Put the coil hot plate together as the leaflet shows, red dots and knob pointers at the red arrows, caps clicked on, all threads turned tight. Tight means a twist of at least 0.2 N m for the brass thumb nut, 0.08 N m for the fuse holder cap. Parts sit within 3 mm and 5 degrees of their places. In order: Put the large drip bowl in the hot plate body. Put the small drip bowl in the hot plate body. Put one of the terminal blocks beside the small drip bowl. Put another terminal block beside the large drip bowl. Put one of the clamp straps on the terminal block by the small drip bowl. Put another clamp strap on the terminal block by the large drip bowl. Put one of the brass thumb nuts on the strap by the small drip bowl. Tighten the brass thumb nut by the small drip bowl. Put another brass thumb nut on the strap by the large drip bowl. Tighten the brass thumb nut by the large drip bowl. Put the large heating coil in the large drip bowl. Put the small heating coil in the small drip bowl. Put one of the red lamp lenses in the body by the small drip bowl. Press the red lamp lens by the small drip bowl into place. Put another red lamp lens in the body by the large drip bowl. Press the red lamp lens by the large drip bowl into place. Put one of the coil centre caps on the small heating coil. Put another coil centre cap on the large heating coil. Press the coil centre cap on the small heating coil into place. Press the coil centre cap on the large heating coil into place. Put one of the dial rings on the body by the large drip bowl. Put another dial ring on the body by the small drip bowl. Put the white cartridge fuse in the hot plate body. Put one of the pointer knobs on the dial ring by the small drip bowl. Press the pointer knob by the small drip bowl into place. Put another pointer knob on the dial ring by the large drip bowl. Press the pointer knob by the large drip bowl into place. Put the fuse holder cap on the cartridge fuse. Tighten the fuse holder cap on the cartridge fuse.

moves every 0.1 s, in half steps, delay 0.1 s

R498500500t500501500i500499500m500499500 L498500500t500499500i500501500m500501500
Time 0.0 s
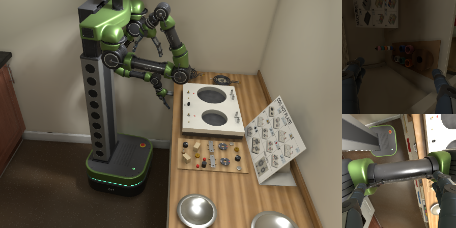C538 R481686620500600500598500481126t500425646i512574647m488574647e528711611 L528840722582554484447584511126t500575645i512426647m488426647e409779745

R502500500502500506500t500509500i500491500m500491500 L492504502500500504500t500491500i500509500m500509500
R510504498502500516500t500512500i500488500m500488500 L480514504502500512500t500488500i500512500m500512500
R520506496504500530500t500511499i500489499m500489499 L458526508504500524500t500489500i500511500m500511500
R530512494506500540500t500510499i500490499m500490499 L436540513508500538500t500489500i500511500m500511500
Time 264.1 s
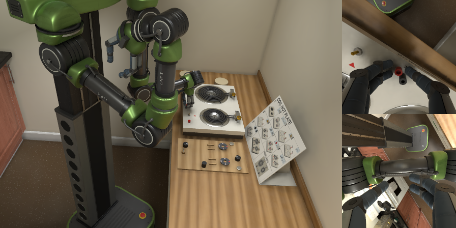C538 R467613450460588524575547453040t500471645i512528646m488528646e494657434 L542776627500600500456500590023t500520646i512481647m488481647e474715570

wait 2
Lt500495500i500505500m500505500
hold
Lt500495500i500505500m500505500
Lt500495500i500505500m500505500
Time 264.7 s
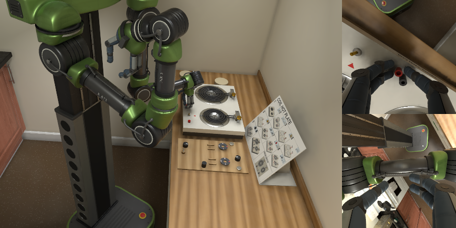C538 R467613450460588524575547453040t500471645i512528646m488528646e494657434 L542776627500600500456500590015t500516646i512484647m488485647e474715570

Lt500495500i500505500m500505500
Lt500499500i500505500m500501500
Li500505500
Li500505500
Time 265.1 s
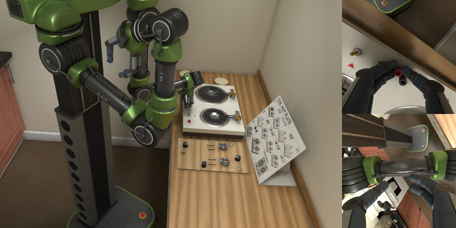C538 R467613450460588524575547453040t500471645i512528646m488528646e494657434 L542776627500600500456500590009t500514646i512490647m488486647e474715570

Li500506499
Lt500495499i500502499m500505499
Lt500493497i500502498m500506497
Lm500506498
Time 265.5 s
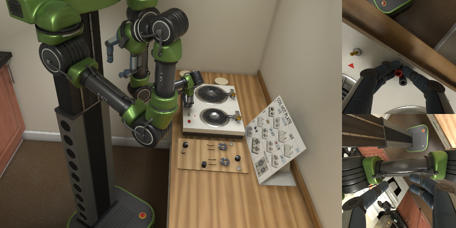C538 R467613450460588524575547453040t500471645i512528646m488528646e494657434 L542776627500600500456500590006t500513646i512495646m488486647e474715570

Lt500494498m500507498
L498494502t500496499m500508498
L498482502500494502500m500507498
L500464502496486504500m500508497
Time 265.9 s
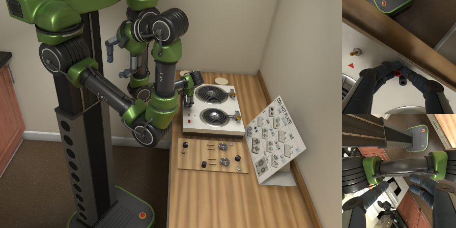C538 R467613450460588524575547453040t500471645i512528646m488528646e494657434 L542775627500600500456500590004t500511645i512496645m488486648e474715570

L506454504490466506500
L516458510482440504500
L522468514474418488500
L526480516472408464500
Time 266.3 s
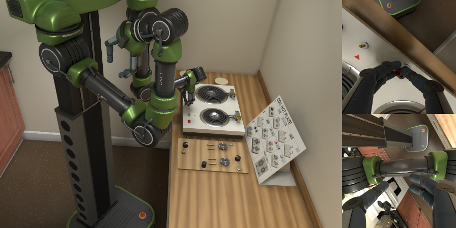C538 R467613450460588524575547453040t500471645i512528646m488528646e494657434 L543769628499600494438504579004t500511645i512496645m488486647e482715574

L522488516469402444500
L516492514467398436500
L512496510461396438500
L510496508455394442500
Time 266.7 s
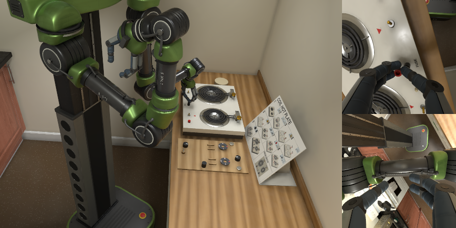C538 R468613450460588524575547453040t500471645i512528646m488528646e494657434 L548768630533593485413536534004t500511645i512496645m488486647e480715574

L510500506450394446500
L512500508442396451500
L514502508434398457500
L514502508426402461500
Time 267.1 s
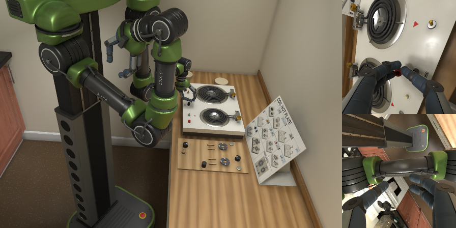C538 R467613450460588524575547453040t500471645i512528646m488528646e494657434 L551768631565575491426561471004t500512645i512496645m488486647e477715571

L518502510416412465500
L520504512406424467500
L524506512418428461500
L526510508450422452500
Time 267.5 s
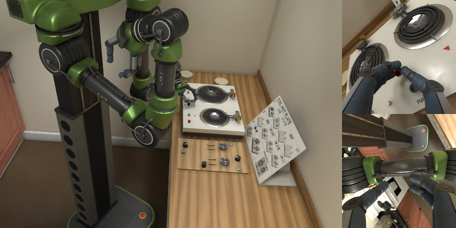C538 R467613450460588524575547453040t500471645i512528646m488528646e494657434 L555768633581558496464545418004t500512645i512496645m488486647e478715573

L524512504480416454500
L518514500500422460500
L510512498508436470500
L502512498510454480500
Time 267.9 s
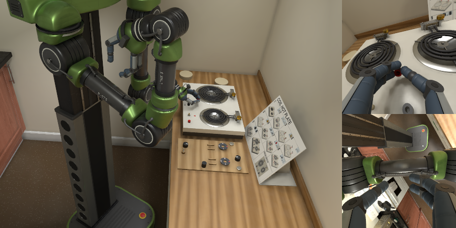C538 R467613450460588524575547453040t500471645i512528646m488528646e494657434 L559770634589538526512535407004t500511645i512496645m488486647e473714561

L500510498508470488500
hold
hold
hold
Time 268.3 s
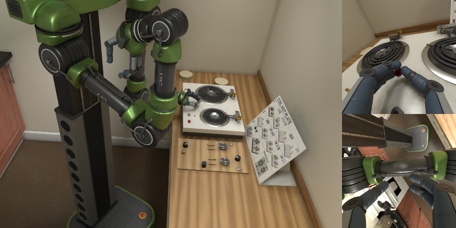C538 R467613450460588524575547453040t500471645i512528646m488528646e494657434 L559771634586531541529537412004t500512645i512496645m488486647e470713557

L498500500
hold
hold
L498506500
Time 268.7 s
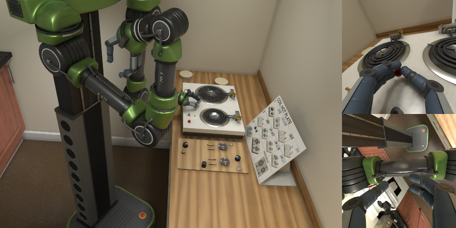C538 R467613450460588524575547453040t500471645i512528646m488528646e494657434 L559771634585531542530537412004t500512645i512496645m488486647e470713557

L498514500
L498520500
L498520500
L498516500
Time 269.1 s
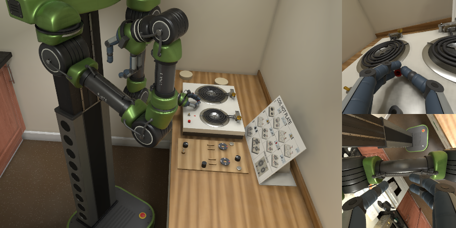C538 R467613450460588524575547453040t500471645i512528646m488528646e494657434 L559773634585531542530537412004t500512645i512496645m488486647e470714558

L498512500
hold
hold
hold
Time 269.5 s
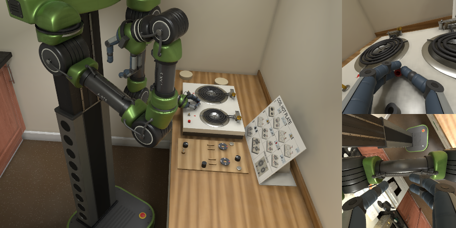C538 R467613450460588524575547453040t500471645i512528646m488528646e494657434 L559776634585531542530537412004t500512645i512496645m488486647e470714558

Lt500496499m500509497
hold
hold
Lt500498499m500504498
